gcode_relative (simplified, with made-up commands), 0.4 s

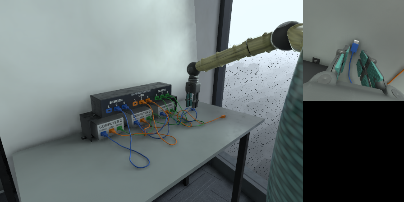R 901 -468 44, 1 0 -100, -99 -16 -1, 32. Camera 79 353 430, 81 -50 -30, -53 -85 -2

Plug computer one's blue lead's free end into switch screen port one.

G91 G1 X-0.1 Y1.4 Z-3.7
